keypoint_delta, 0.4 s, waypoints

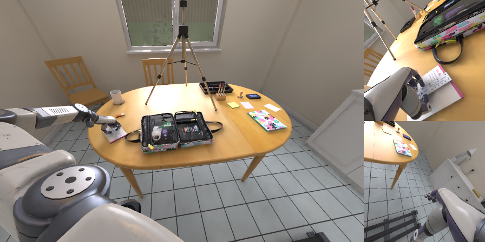R 580 355 24, 0 100 0, 58 0 81, 96, tips 15 -12 123, 21 106 124, 4 106 125, -13 107 122, -28 104 102. L -430 544 553, 1 100 0, -72 0 -70, 11, tips 17 -28 107, 18 -64 108, 6 -44 65, -10 -42 58, -21 -41 53. Base. Head 36 39. Camera 1302, 0 63 77, 100 0 0

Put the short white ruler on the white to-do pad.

R500500500 L500504500507500507491500492t500498499i501505498m500500500r500500500l501501501 B500500500 E499500
